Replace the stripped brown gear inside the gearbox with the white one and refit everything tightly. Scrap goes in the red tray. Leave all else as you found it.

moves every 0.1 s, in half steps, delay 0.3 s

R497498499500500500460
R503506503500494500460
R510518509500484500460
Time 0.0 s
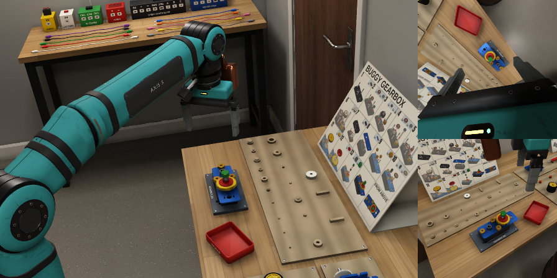C532 R488669525500600500407500536110

R519536516500472500460
R525550523500464500470
R529560527500458500500
R529564528502454500500
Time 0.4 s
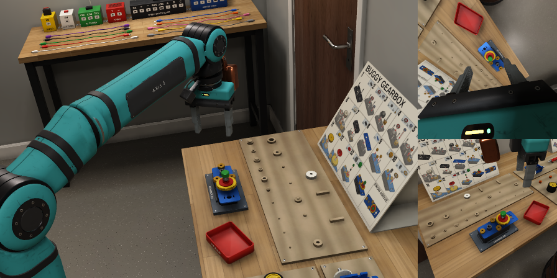C532 R490672526500600500404500529049

R526566524502452500500
R522568520502454500500
R516566514500464500500
R510556508
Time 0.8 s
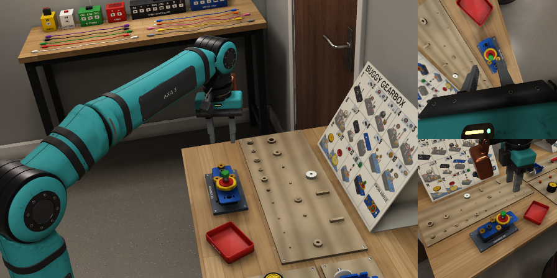C532 R494682531500600500400500506039

R504540502
R500520500
hold
hold
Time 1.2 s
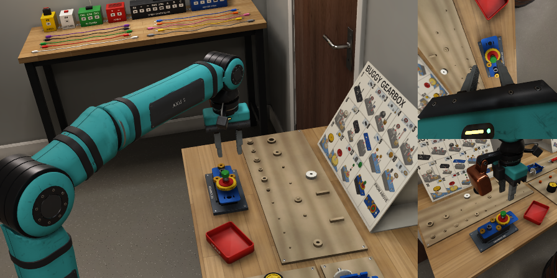C532 R497693533500600500401500487039

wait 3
R496496497
hold
hold
R498496498
hold
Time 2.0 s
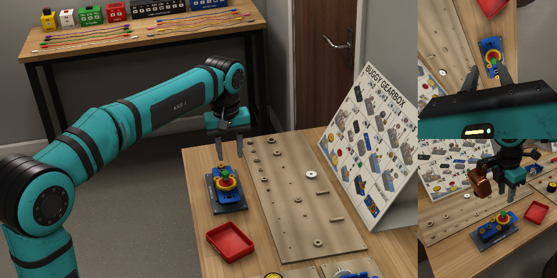C532 R497695533500600500401500487039

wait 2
R494506503500498500494
R489518507
R482540516
R477556521
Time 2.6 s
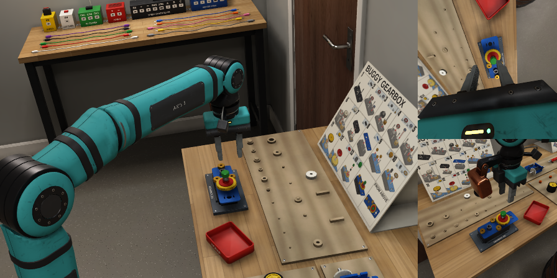C532 R497694533500600500401500487037

R477566519
R482564514
R489552507
R493538503
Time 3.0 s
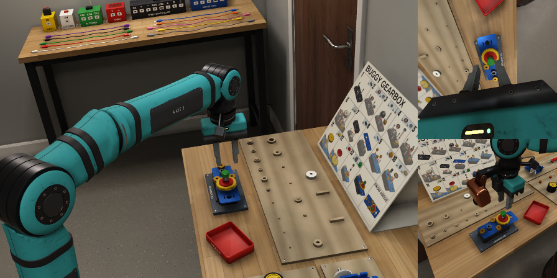C532 R495702536500600500401500486033

R496520499
R498508498
hold
hold
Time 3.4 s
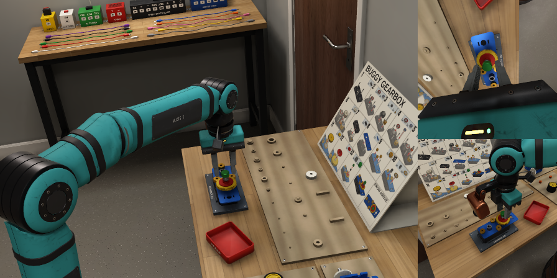C532 R493711538500600500401500486033

hold
R498498500500500498466
R498496500
R498494500
R498490498
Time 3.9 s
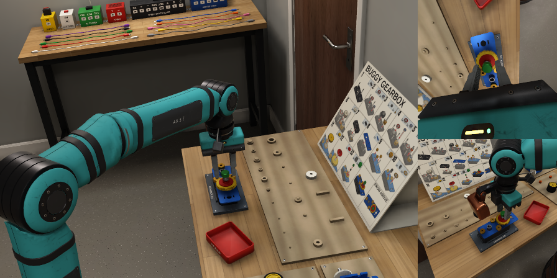C532 R493712537500600500401500486033

R498488498
R498486498
hold
hold
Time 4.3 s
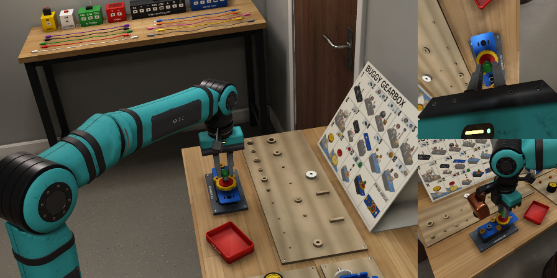C532 R493711537500600500401500486021

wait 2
R503488496
R512478490
R534480475
R556492460
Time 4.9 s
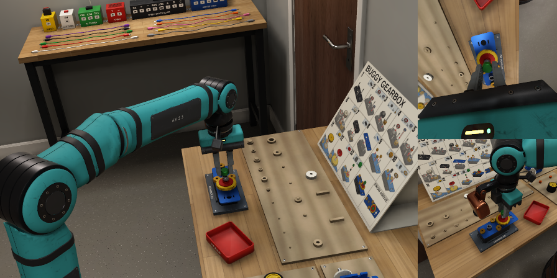C532 R493710537500600500401500486021

R576512446
R588528438
R594542433
R595548431
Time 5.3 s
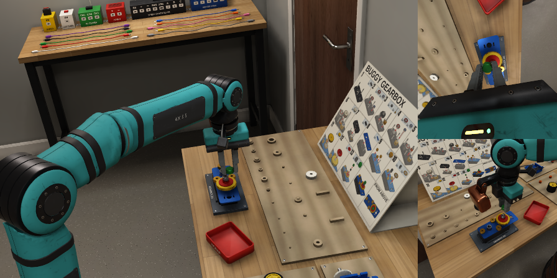C532 R498707534500600500401500486021

R595548431
R594548433
R592552434
R583556439
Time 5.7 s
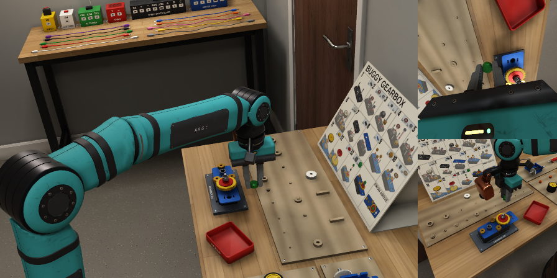C532 R513714523500600500401500486021

R563558454
R538556471
R518542486
R505528493
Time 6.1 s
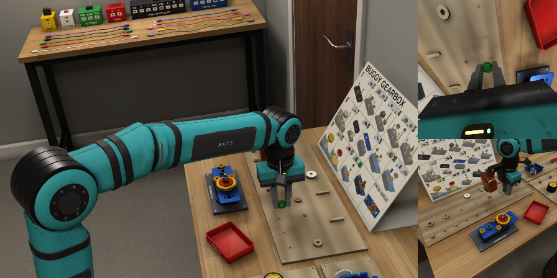C532 R531724511500600500401500486021

hold
hold
hold
hold
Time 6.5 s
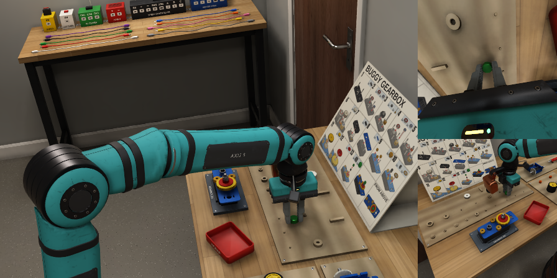C532 R535731509500600500401500486021

R498498500500500500513
hold
hold
hold
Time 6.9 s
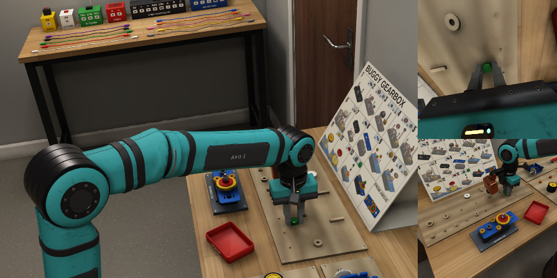C532 R535732509500600500401500486031

R496488499
R494472501
R480452511
R458434528
R431428545500500500532
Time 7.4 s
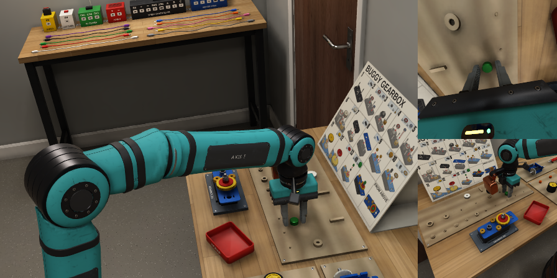C532 R535732509500600500401500486034

R411426556
R402430563
R400434566
R395440570
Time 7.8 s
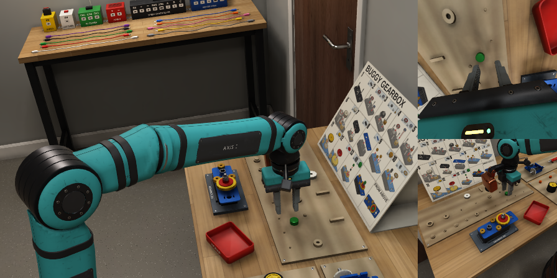C532 R529723513500600500401500486039

R393448572
R395466570
R402488563
R422518549
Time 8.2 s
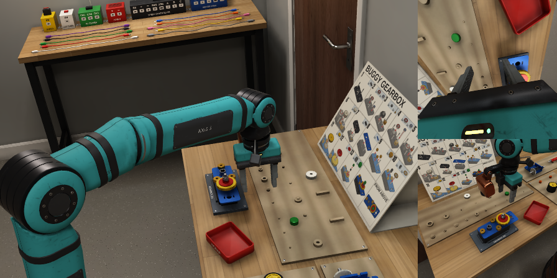C532 R512712524501600500401501486066

R449544533
R475558517
R491558505
R496542499
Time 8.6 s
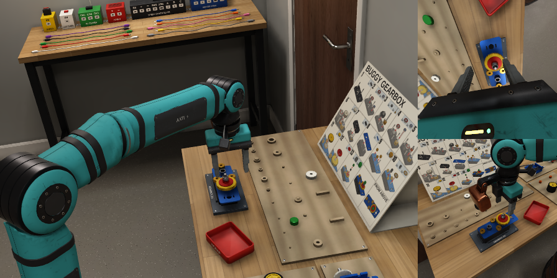C532 R495709536501600500401501486066

R498522498
hold
hold
hold
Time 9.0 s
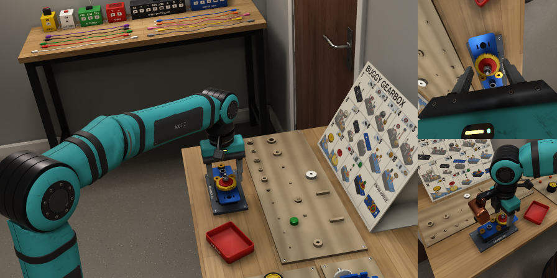C532 R493718538500600500401500486066

R498498500500500500460
R498498500500500500460
R498498500500500500460
R498498498500500500490
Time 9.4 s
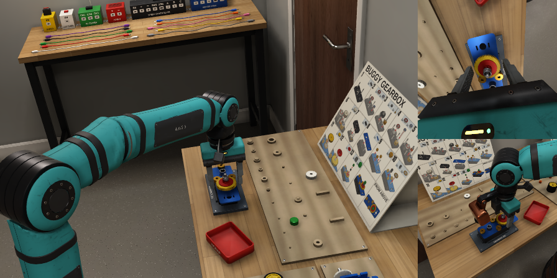C532 R493719537500600500401500486065

R498494498500500500490
R498482498502500500490
R498466500
R498446498
R498430498
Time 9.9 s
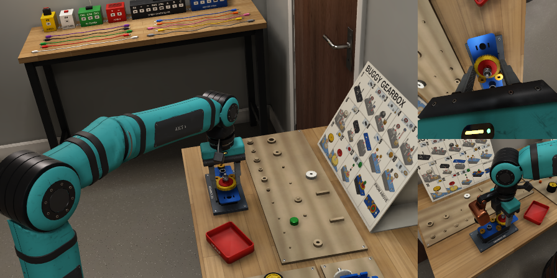C532 R493719538500600500401500486054

R500432498
R498444500
R500466500
hold
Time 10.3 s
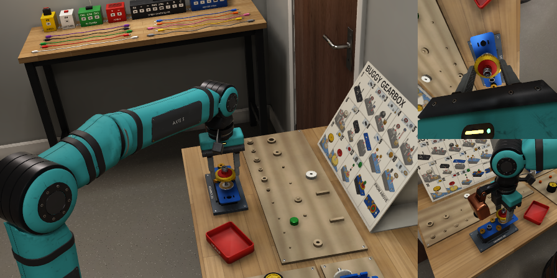C532 R493709537500600501401500486054

hold
hold
R510500497
R527502498
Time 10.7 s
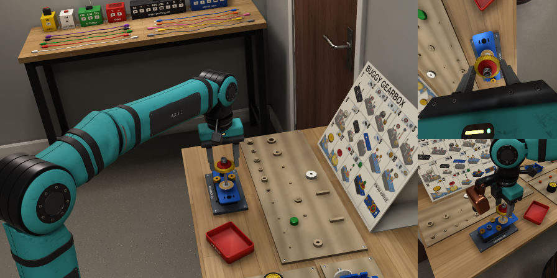C532 R493705538500600501401500486054

R557508500498500500500
R583516500
R599532500
R603546499
R599560500
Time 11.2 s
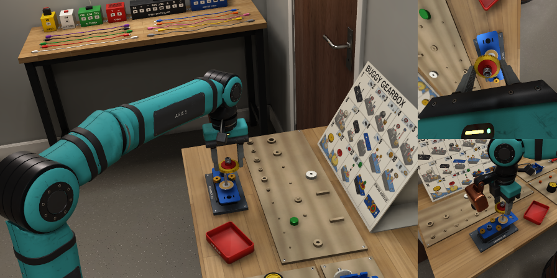C532 R497705538500600500401500486054

R595568499
R589572501
R579574499
R557568500
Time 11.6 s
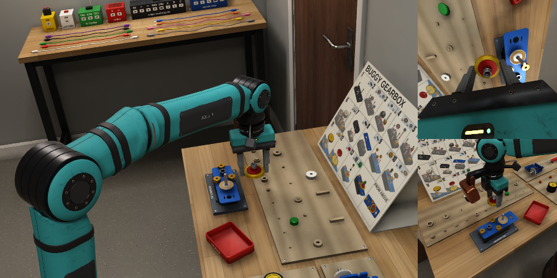C532 R514713538499600500401499486054

R535560499
R514542498
R502526498
R498512500
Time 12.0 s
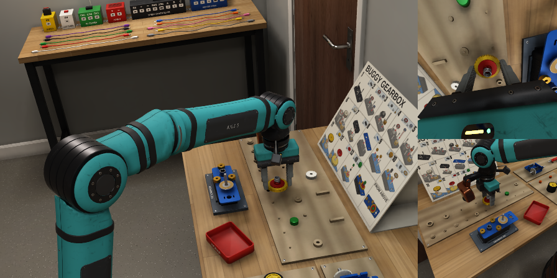C532 R530727538500600500401499486054

hold
hold
hold
R498498500500500500512
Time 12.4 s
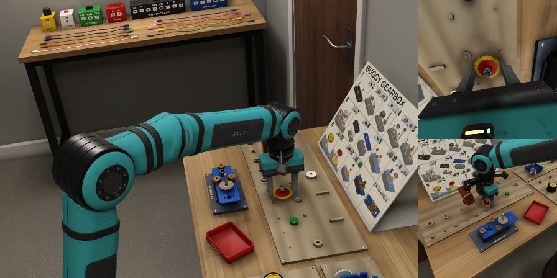C532 R531732538500600500401500486054

hold
hold
R498496498
R498488498
R498474498
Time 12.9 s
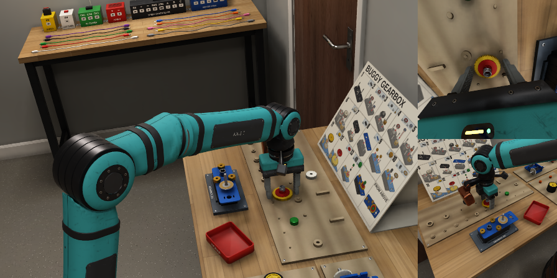C532 R531733538500600500401500486066

R492452499
R482430499
R460418498
R432416498
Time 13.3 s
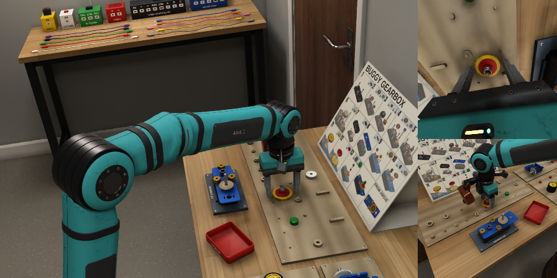C532 R531730538500600500401500486066

R406422497500500500484
R391428497
R383440497
R379456497
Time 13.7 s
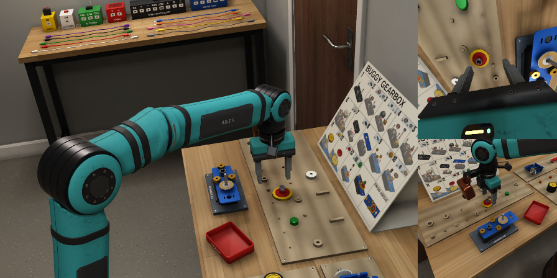C532 R521716538500600500401500486066

R387480498
R405508499
R436534499
R464558499
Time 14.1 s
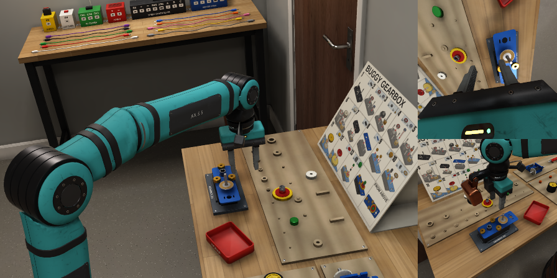C532 R501708537500600499401500486050

R484564498
R494558497502500500500
R498540498
R498520498
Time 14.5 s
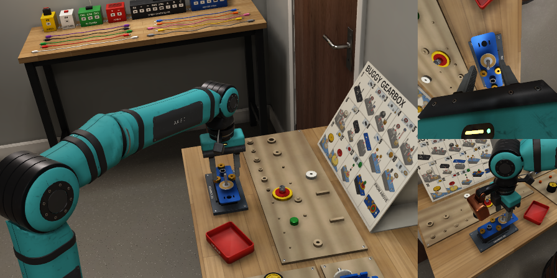C532 R493714538500600499401500486050

hold
hold
hold
R498498498500500500460
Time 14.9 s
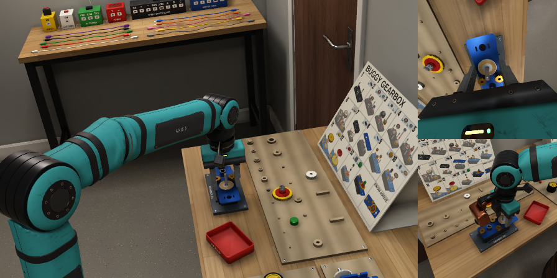C532 R493721537500600500401500486050

R498498498500500500460
R498496498500500500460
R498496500500500500490
R498494500500500500490
R498482500500500500490
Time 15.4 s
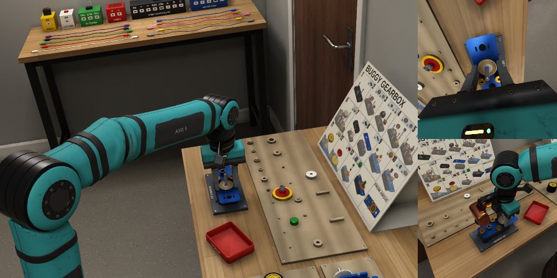C532 R493721537500600500401500486039

R498466498
R498442498
R498426498
R498426498
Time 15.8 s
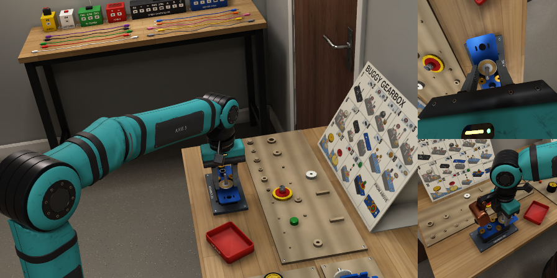C532 R493719538500600500401500486039

R498440498
R500464500
hold
hold
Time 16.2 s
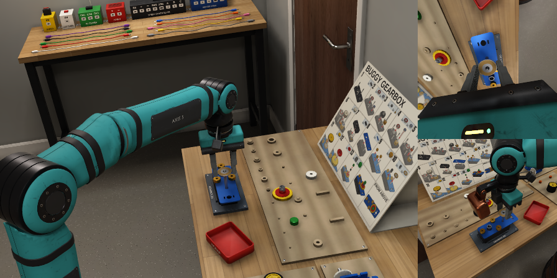C532 R493709537500600500401500486039

hold
hold
R513498492
R532500486
R564504475
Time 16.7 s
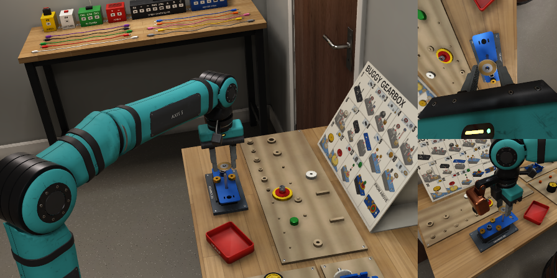C532 R493706538500600500401500486039

R590512464
R607526457
R611540455
R613550456
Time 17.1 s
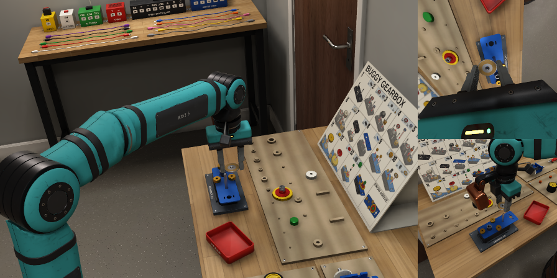C532 R502707534500600500401500486039

R609554457
R598560461
R581568467
R551572479
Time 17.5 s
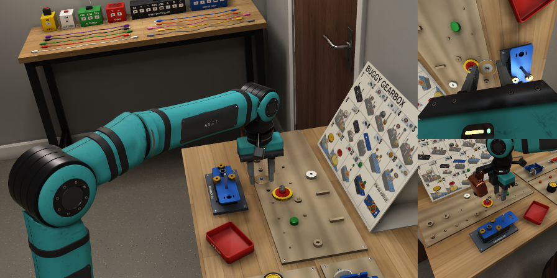C532 R522715527499600500401499486039

R526568488
R507552495
R500532498
R498516500
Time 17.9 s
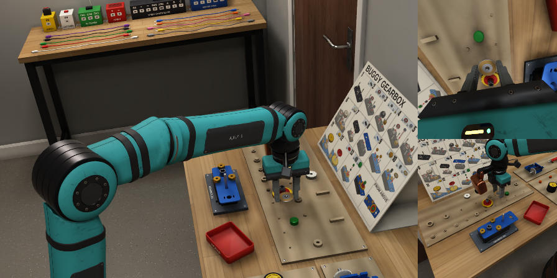C532 R533727523500600500401500486039

R498504500
hold
hold
R498496500500500500511
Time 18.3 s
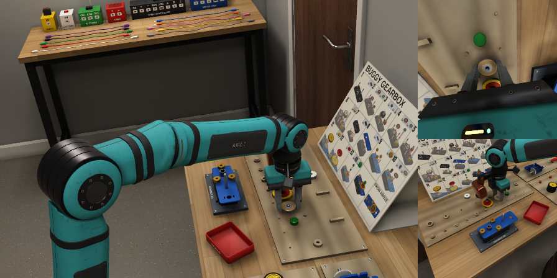C532 R533732522500600500401500486039

hold
hold
hold
R498490498
R498476498
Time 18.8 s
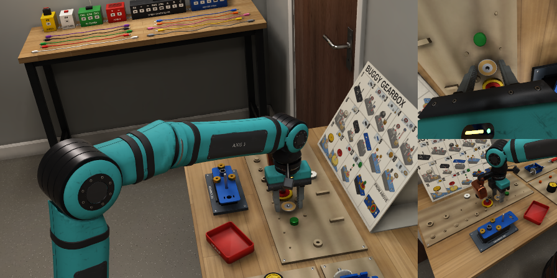C532 R533732523500600500401500486050

R492458501
R483438508
R464430523
R442432540
R421438555500500500477
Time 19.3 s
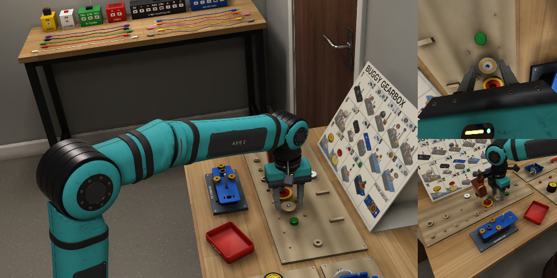C532 R533729523500600500401500486050

R408444564
R404446567
R404450567
R401458569
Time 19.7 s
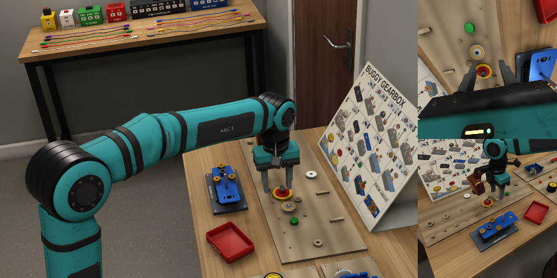C532 R525718528500600500401500486044

R399470570
R404490567
R415514559
R435538545
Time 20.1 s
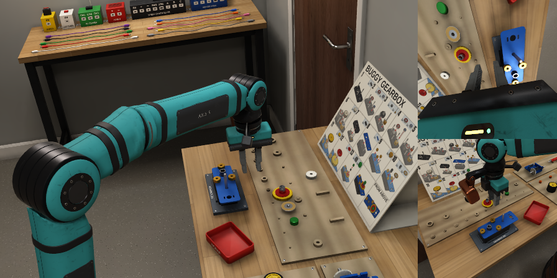C532 R509709540500600500401500486027

R455560530
R473566516
R487560506
R494540501
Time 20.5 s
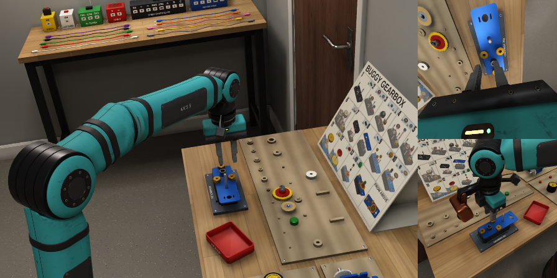C532 R494710551500600500401500486027

R498520500
hold
hold
hold
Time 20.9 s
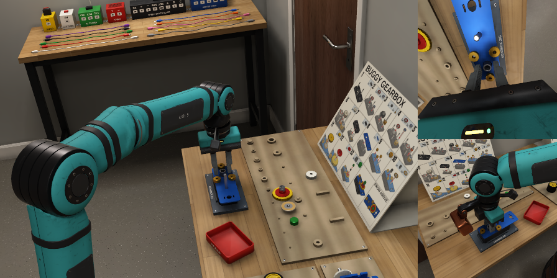C532 R490721553500600500401500486027

R498498498500500500473
hold
hold
hold
R498496500
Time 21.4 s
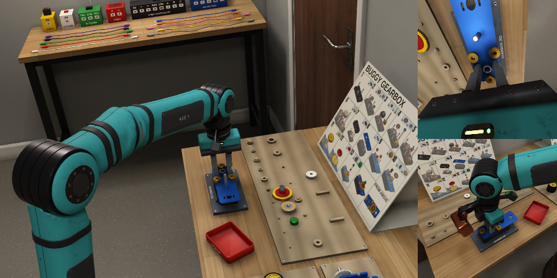C532 R491722553500600500401500486021

R498492500
R498488500
R498486498
R500490498
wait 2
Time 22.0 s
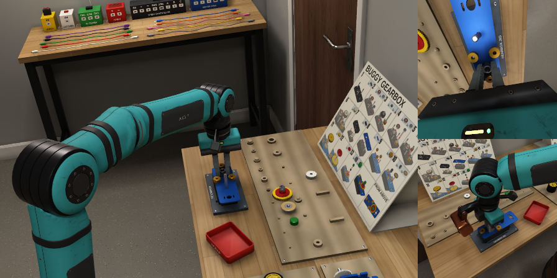C532 R490721553500600500401500486017

R498496500
hold
hold
R498482498
R503462494
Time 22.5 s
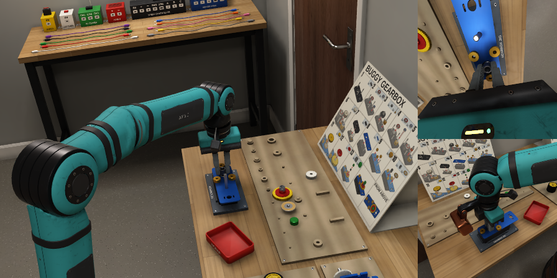C532 R491720553500600500401500486017

R515436480
R530420462
R545424442
R557444427
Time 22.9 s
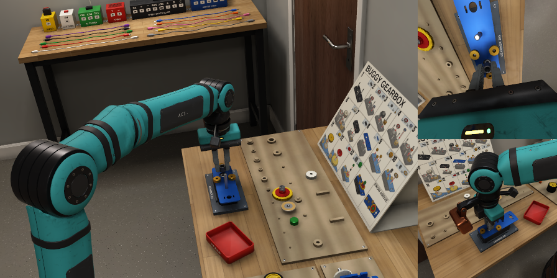C532 R491715553500600500401500486017

R566478417
R576506408
R579526402
R581536398
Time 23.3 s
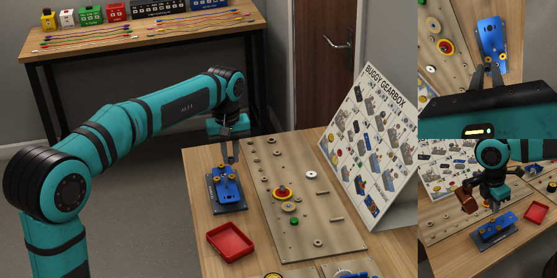C532 R500705541499600500401499486017

R581540398
R581542400
R581542400
R581542400
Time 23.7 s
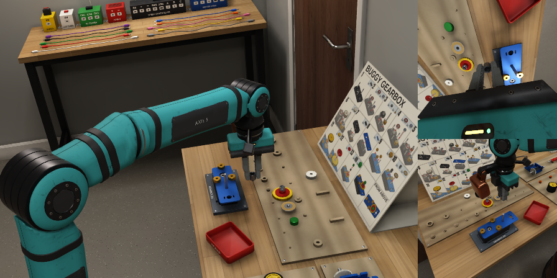C532 R513710527499600500401499486017

R579544402
R574546407
R557552425
R540554449
